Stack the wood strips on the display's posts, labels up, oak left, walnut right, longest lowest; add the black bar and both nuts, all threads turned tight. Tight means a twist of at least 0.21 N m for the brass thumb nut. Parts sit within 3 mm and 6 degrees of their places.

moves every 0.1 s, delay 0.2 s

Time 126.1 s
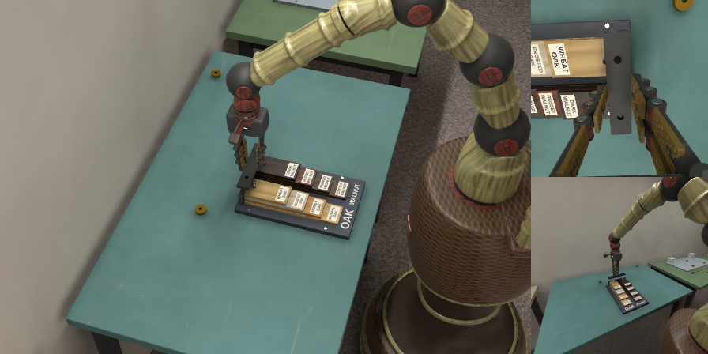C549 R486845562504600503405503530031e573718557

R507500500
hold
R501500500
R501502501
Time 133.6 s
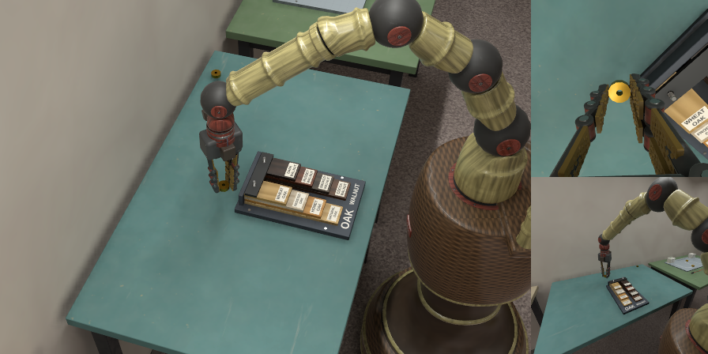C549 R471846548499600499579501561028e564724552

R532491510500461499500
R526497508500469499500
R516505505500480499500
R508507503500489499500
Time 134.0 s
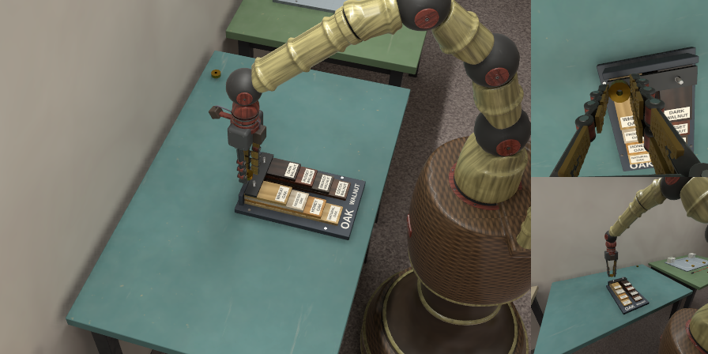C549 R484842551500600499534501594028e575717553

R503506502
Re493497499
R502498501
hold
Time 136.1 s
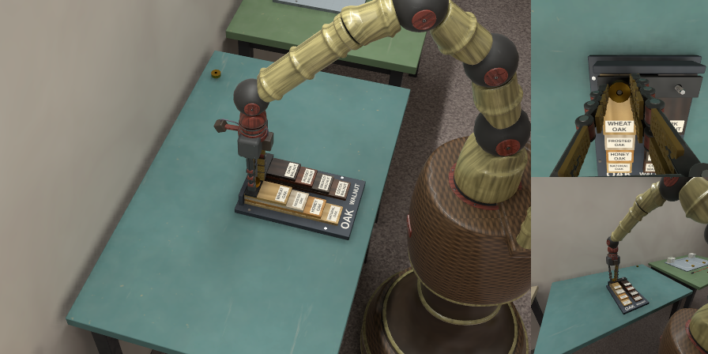C549 R486850552500600500531500595028e572719553

R501500501499554500500
R501499501499561500500
R501499501500562500500
R501499501500562500500
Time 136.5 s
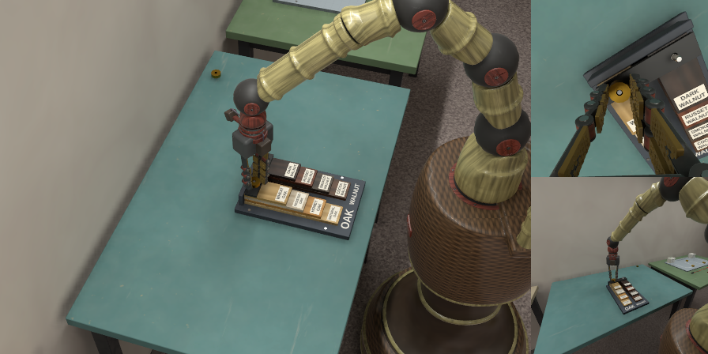C549 R486850552501600500586500552028e572719553

R501499501500562500500
R501499501500562500500
R501499501500561500500
R501499501499561500500
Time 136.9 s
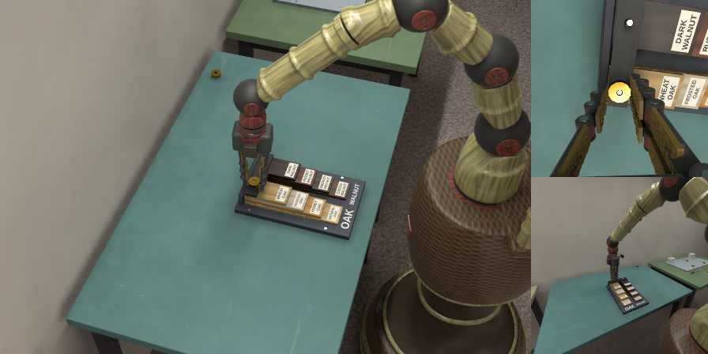C549 R486850552501600500594499466028e572719553

R501499502499562500500
R501499502500562500500
R501499501500562500500
R501499501500562500500
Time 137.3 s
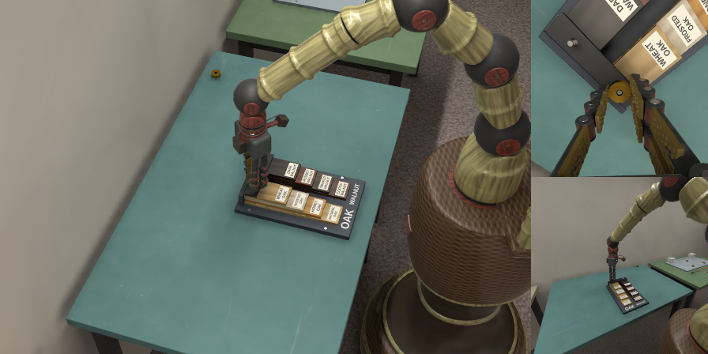C549 R486850552501600500534500406028e572719553

R501499501500562500500
R501499501500561500500
R501499501500561500500
R501499501500562500500
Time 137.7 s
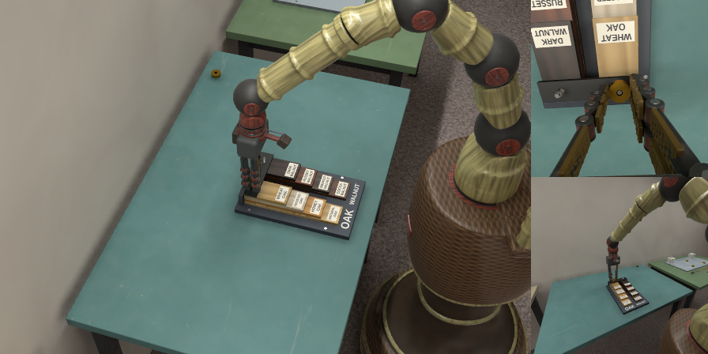C549 R486850552501600500449500414028e572719553

R501499501500562500500
R501499501500562500500
R501499501500561500500
R501499501500561500500
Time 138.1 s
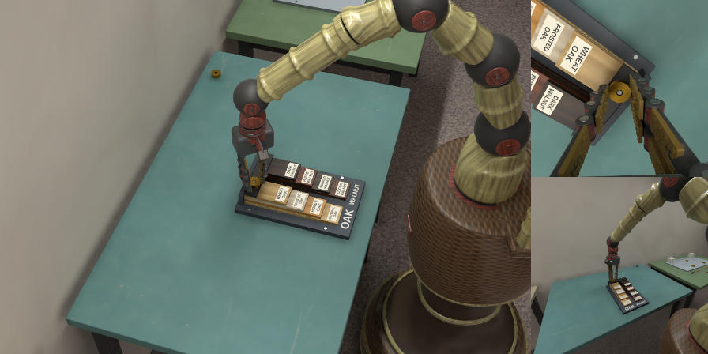C549 R486850552501600500401501485028e572719553

R501499501500562500500
R501499501500562500500
R501499501500560500500
R501499501500550500500
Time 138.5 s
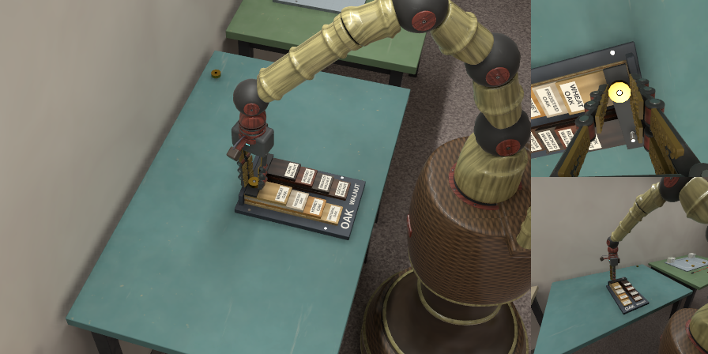C549 R486850552501600500426501567028e572719553

R501499501500537500510
R501499501500521500509
Re493496499
Re493496499
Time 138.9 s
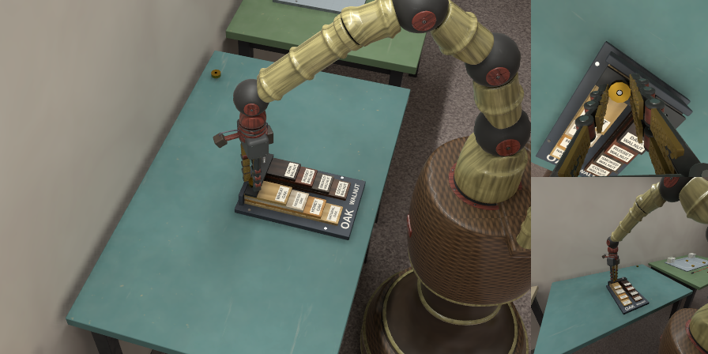C549 R486850552501600500472500596028e572719553

hold
Re494497499
R502498501500498500500
R502498501500487500500
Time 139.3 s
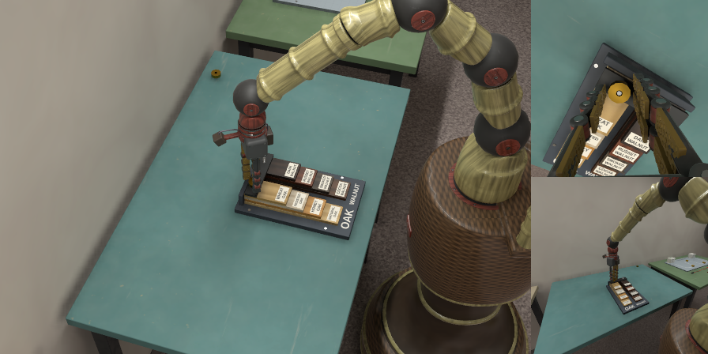C549 R486851552501600500473500596037e572719553

R501498501500473500500
R501498501500457500500
R501498501500446500500
R501499501500440500500
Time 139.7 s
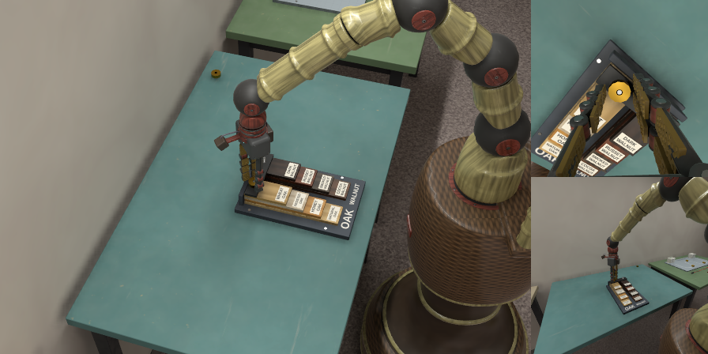C549 R486850552501600500441500581037e572719553

R501499501500439500500
R501498501500438500500
R501498501499438500500
R501498501499438500500
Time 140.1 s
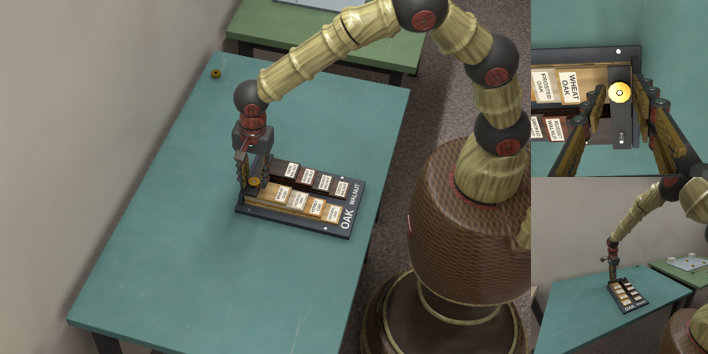C549 R486850552501600500400500507037e572719553

R501499502500439500500
R501498502500439500500
R501498501500438500500
R501498501500438500500
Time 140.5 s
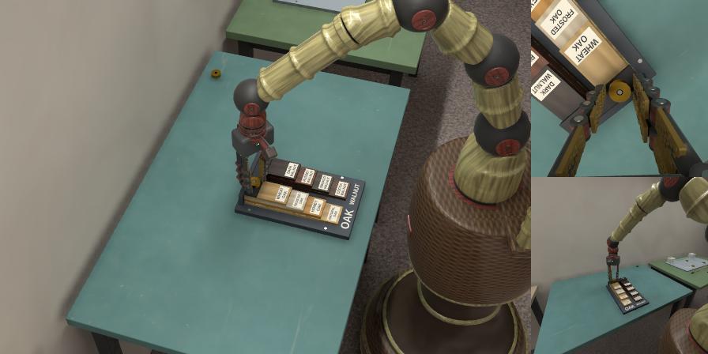C549 R486850552501600500431500428037e572719553

R500498501500439501500
R500498501500439501500
R501498501500438500500
R501498501500438500500
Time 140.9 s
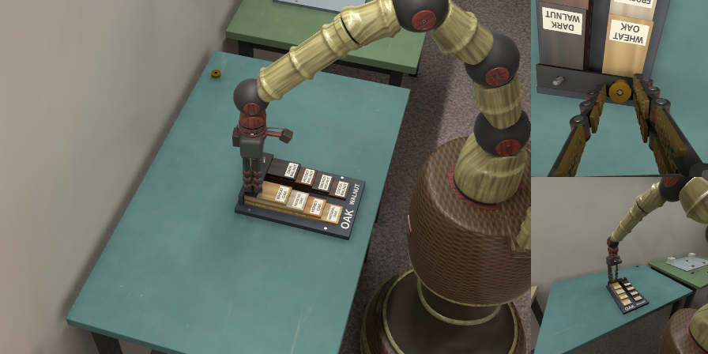C549 R486850552500600500512500401037e572719553

R500498501500438500500
R500498501500439501500
R501498500500439501500
R502498500500438500500
